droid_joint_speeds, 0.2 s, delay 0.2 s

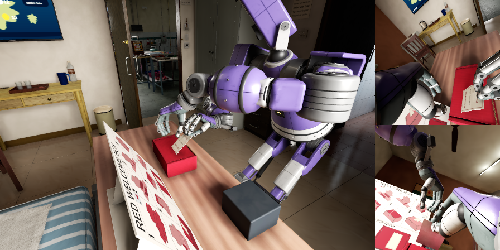R joints 50 39 -66 130 -65 -63 96, 481 -39 903, 86 26 -43, 47 -9 88, 0, tips 15 40 124, 21 50 125, 4 51 126, -12 51 121. L joints 127 34 -95 99 84 -47 13, 564 -9 943, 7 -6 -100, -57 82 -9, 28, tips 15 -25 124, 21 -68 125, 4 -68 125, -12 -69 122. Torso joints 351. Base. Camera 762 561 1254, -37 -82 -43, -91 42 -2

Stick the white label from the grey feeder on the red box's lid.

[-0.02, 0.28, 0.14, -0.10, -0.03, 0.14, 0.38, 1.00, 0.000, 0.000, 0.000, 0.000, 0.000, 0.000, 0.000, 0.000, 0.000, 0.000, 0.000, 0.000, -0.13, -0.27, 0.07, -0.47, 0.38, -0.22, -0.67, 0.71, 0.000, 0.000, 0.000, 0.000, 0.000, 0.000, 0.000, 0.000, 0.000, 0.000, 0.000, 0.000, 0.002, 0.000, 0.000, 0.00]
